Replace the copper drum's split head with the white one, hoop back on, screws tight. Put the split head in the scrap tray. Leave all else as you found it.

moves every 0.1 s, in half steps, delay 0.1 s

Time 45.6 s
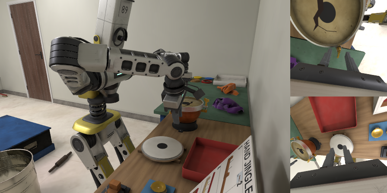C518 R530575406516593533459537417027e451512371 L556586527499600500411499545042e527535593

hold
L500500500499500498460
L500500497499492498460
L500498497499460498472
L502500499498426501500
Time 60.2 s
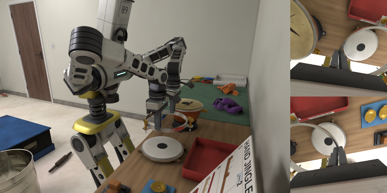C518 R512592421501600501455501411005e461507379 L533591463500600500455500411005e549514530

R480564470e489560468 L482566471
R491546486e498542481 L491548486
R496528495e504530492 L497530497
R500512500e506516498 L498514501
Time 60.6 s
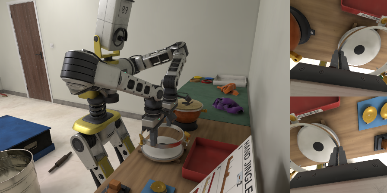C518 R508606414501600500455501411005e458520370 L529606456500600500455500411005e550520518

L500502503
hold
hold
L500498500
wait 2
R499512498 L500512500
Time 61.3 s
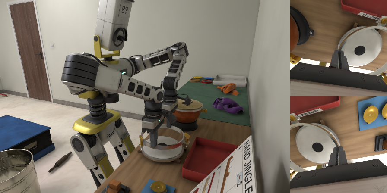C518 R508607414501600500455500411005e459523370 L529607456500600500455500411005e550521518

R499528498 L500528500
R500538497 L500538500
R500540497e512528498 L500540500
R500534500e506532495 L498536501
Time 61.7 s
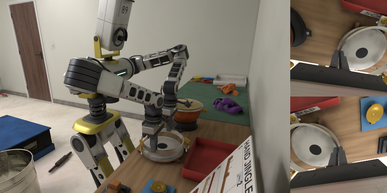C518 R508614414501600500455501411005e460525370 L529614456500600500455500411005e550524516

R500526500e503528495 L498526501
R500518500 L500518500
R500512500 L500512500
R500506500 L500506500
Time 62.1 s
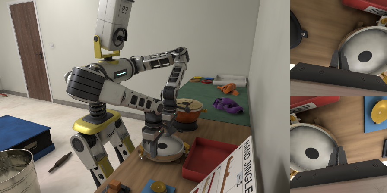C518 R508619414501600500455500411005e461531369 L529619456500600500455500411005e551527514

hold
hold
R500502500500500500521 L500502500500500500521
hold
hold
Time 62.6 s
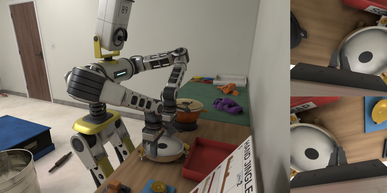C518 R508620414501600500455500411010e462531369 L529620456500600500455500411025e551528514

hold
R500490500 L498490501
R500472500 L498474501
R501446504502500499507 L503448503497500500506
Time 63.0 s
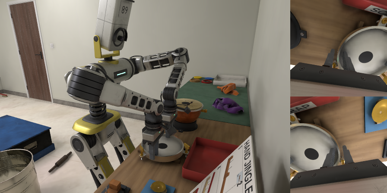C518 R508619414500600500455500411026e462531369 L529619456500600500455500411026e551528514

R506418513503500497500 L506422508494500499500
R512398521505500493510 L510404515493502501516
R516392526506500492500e479452507 L511396520490502500500
R521402535506500492507 L516402526490500500507
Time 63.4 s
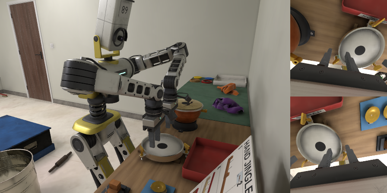C518 R509603416504600502455503411043e457524369 L530604458500600496454496411042e550520523

R528418547506498492500 L524416535490500500500
R538444565506498492503 L535440552490500500503e490482591
R550470583505500493500 L544466573492500499500
R557490598505500493500 L553486586493500501500
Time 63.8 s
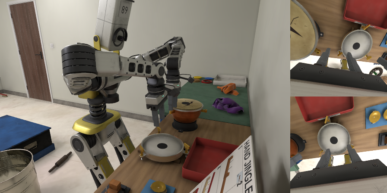C518 R515585426510599507456511411053e460516373 L535585465500599488454489412052e549513541

R562500604505500493500 L558498592493502501500
R562502604506500492504e580488572 L560502595493502501504
R562502604506500492500e575494576 L559502597493500501500
R562500604505500493500e570504579 L559502597493500501500
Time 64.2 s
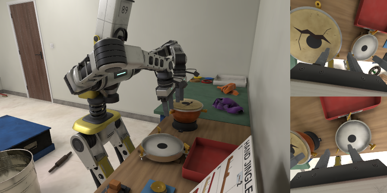C518 R528584448514598510457516411057e478513386 L547584485500598481453483413056e544520567

R562502604505498493500e564510582 L560502595492500499500
R561504603506498492504e556512584 L559504594493500498504
R561504600506500492500 L554506591494500499500
R549514579 L540516568496500501500
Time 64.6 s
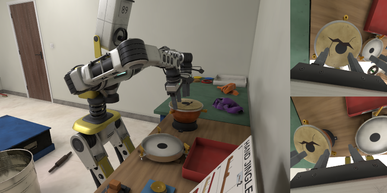C518 R542584471519597514459521411061e492515405 L560584506500597475453478414060e533531587

R528534544502500496500 L522534533497500500500
R511542514 L506542508
R504536502 L502534499
R504524502 L499522496
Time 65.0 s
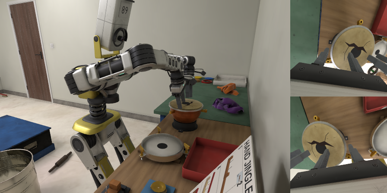C518 R549590482521596516459524412061e499519415 L566590515499596472453475415060e529537592

R504512507 L495510491
R506502511 L493502488
R507498512 L493498485
R506500511 L495500488
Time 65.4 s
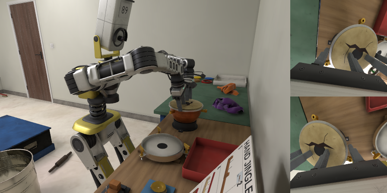C518 R550593484521596516459524412061e500521417 L565593514500596473453476415061e529537591

hold
R503492510 L494492489
R503480510 L494482489
R503472510 L495472491
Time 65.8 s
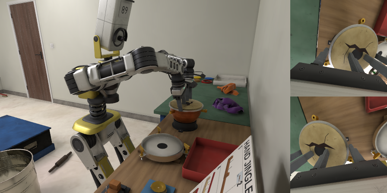C518 R550593484521597514458522412063e500521418 L565593514500597474454477414063e530536591

R503470510 L495470491e500488497
R503476510 L495476491
R502486509
hold
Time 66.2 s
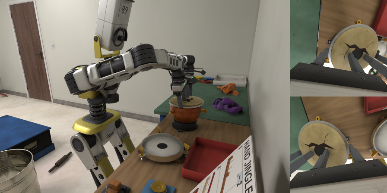C518 R550588484521597514458522412063e499519418 L565588513501597474454478414063e530534591

hold
R505496496 L497498477
R508494475 L500496456
R514494445 L503494425
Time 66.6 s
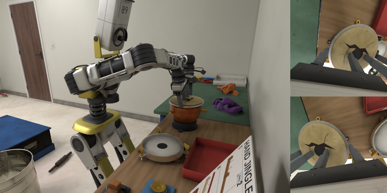C518 R550587483521597514458522412063e499519417 L565587512501597474454477414063e531534590

R516494419 L508494400
R518494405 L510494386
R518494399 L510494380e554462402
R520496398 L509496379e547468394
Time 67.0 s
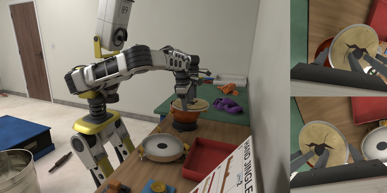C518 R553586465521597514458522412063e494519405 L568587495500597475454478414063e541527576

R520500398 L511498377e540480395
R518508399 L510506380e533490392
R518514402 L510514380e528502392
R518524402 L509522381
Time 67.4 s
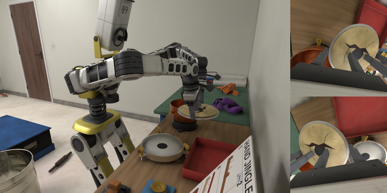C518 R556587444521597514458522412063e487523391 L571587474500597475454478414063e550522553

R519530404 L510530383
R519538407 L508536384
R519544407 L508542387
R519546409 L508544387
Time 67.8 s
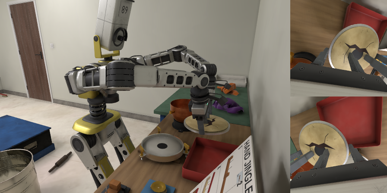C518 R560594419521597514458522412063e482529383 L575594448500597475454478414063e553526530

R519546412 L506546391
R516544428 L505544405
R512540446 L502540423
R510530468 L500528446
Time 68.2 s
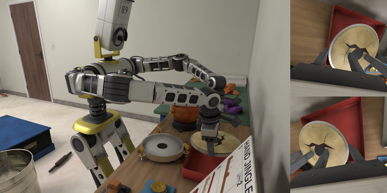C518 R563604398521597515458522412063e481538380 L578604428500597475454478414062e550537507

R509518485 L496518464
R507506499 L495508478
hold
hold
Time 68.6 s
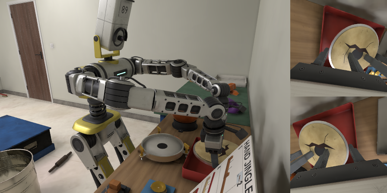C518 R564609392521597514458522412062e481541381 L579609422500597474454477414062e546542499

hold
hold
R505514512 L492512491
R503530513 L492528491
R503544513 L492544491
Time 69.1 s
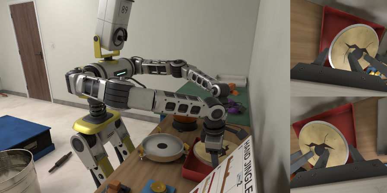C518 R564610392521597514458522412062e482542381 L579610422501597474454477414062e546543499

R505550512 L491548489
R505544512 L491546489
R505536512 L493536488
R505524512 L491524489
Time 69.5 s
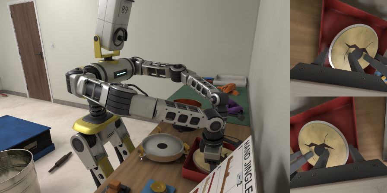C518 R564620392521597514458522412062e483547382 L579620422501597474454477414062e545549497

R505516512 L491516489
hold
hold
hold
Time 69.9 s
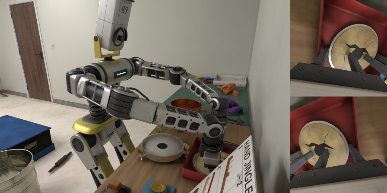C518 R564624392521597514458522412062e483550383 L579624422501597474454477414062e544552496

R502498509502498499500 L493498495500502500500
R501498504498498501500 L496498498502502499500
R498498501497500503500 L497498500503500497500
R499496498494500502500 L501496502506500498500
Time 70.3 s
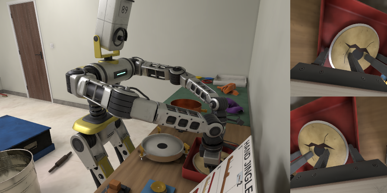C518 R564624392520597513459520411061e484549383 L579624422502597476453479414061e544551496

R497488497 L501486502
R497476497 L501474504
R496458495 L502458506
R495446497 L501448507
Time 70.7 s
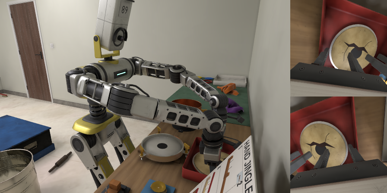C518 R563621391519598510459518411061e483547383 L579621422502598478453482414060e544549495

R479444507501500502500 L482444512498500501500
R458452519504500502500e466460471 L461450522498500504500
R433470535507500502500e448462462 L434470536499500506500e525448559
R410490545508500504500 L410490548499500508500e522450565
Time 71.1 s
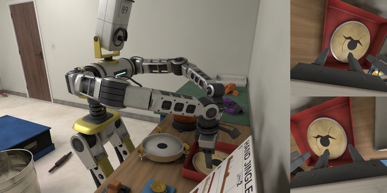C518 R559610393519598512458519411061e478540378 L575610425501597477453481414060e548540503

R400498551509500505500 L399498554499500511500
R395500552509500505500 L396500557499500511500
R394500554509500505500 L395500558499500511500
R394500554509500505500 L395500555499500511500
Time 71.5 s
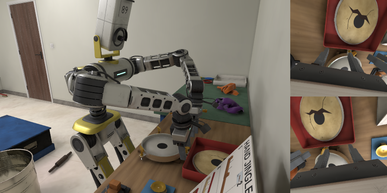C518 R538608403516597518458523412061e464535369 L554608436495597476454477414060e552530517

R398502553509500505500 L399502554499500511500
R406506549507500505500e449498485 L406504549499500508500e499478527
R431508536505500503500e467498491 L431506536499500506500e497482515
R458508521 L458510521e497492500
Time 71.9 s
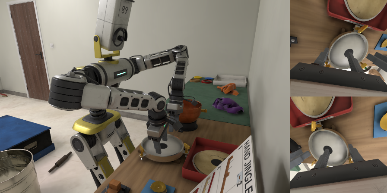C518 R514609416513596523457527414061e451534364 L531609449489596475456472414060e552525526

R482506510 L481508508
hold
hold
L500500500
hold
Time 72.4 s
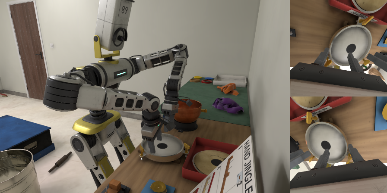C518 R510610418513596524457528414061e448535364 L527610451488596475457472414060e552524526

hold
R498516501 L500516500
R497532503 L498534501
R497542503 L498544501501502502500
R498544504500500503500 L500544500
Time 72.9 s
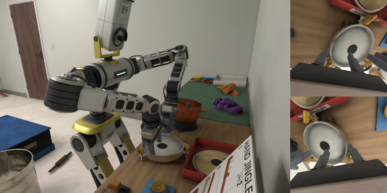C518 R510613418513596524457528414061e449536364 L527613451488596475456472414060e553525525

R500540503 L500540500
R501532502 L500532500
R501518502 L499518496
R504506507 L495506491
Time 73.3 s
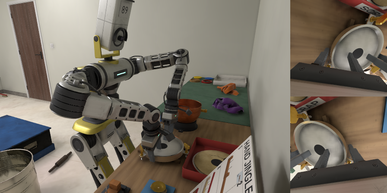C518 R510622419511596524456527414061e452540364 L527622451487596476456472415060e553531522

R506500513 L493500488
R507500515 L493498488
R507500515 L493498485
R508500516503498497500 L492498484
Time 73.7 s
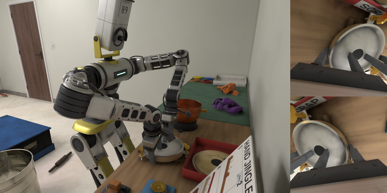C518 R511622420511597523456526414063e454540365 L526623450487596477456473414062e553531520

R508500516 L492498484496500501500
R508498516 L492496484494500502509
R508490516505500496508 L492490484
R507482515 L493480485
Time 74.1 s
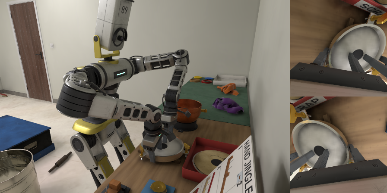C518 R511623420510597522456524414064e455540365 L526623449489597478456475414065e553531519

R506470513506498495500 L491470486
R506466513 L491464486
R506468513e494484499 L493466485
R506474513 L493472485
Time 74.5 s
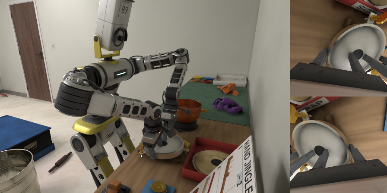C518 R511618420511597522456525414065e454538365 L526619449488597478456475414066e552529520

R507482515 L491482486
hold
R506494513
hold
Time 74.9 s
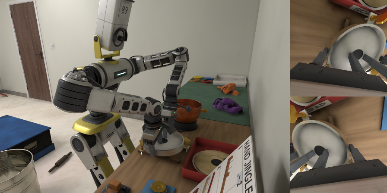C518 R511616421511597522456524414065e454536365 L526616449488597478456475414066e552527521

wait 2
R508484516 L494482489
R511468520 L496468493
R513444525 L500444497e496470524
R517424530 L504424502
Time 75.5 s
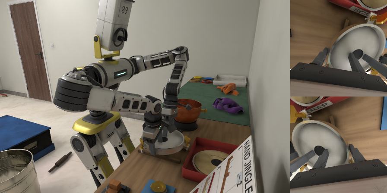C518 R511613421511597522456525414066e454535365 L526613450488597478456475414066e552526522

R519408536 L505406506
R520402538 L506398511
R523404543e517456517 L510400515
R528412550e526456522 L513412523
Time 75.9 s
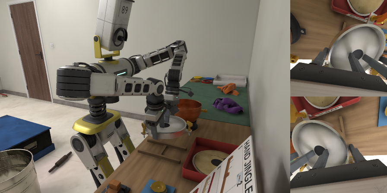C518 R514598425511597522456524414066e455528367 L528599453488597478456475413066e551517532

R539436566e545462530 L525436539
R547460583 L534460555
R554480598 L543480568
R559490604 L548492574
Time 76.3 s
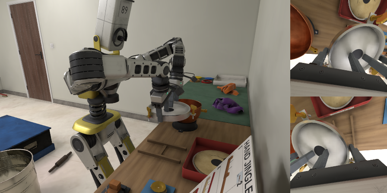C518 R521583436510597522456524413066e465519374 L535583465488597478456475414066e549515547

R562496607 L549496579e478526593
R562496610 L550496580
R560494608 L548496580
R560494608 L548496580
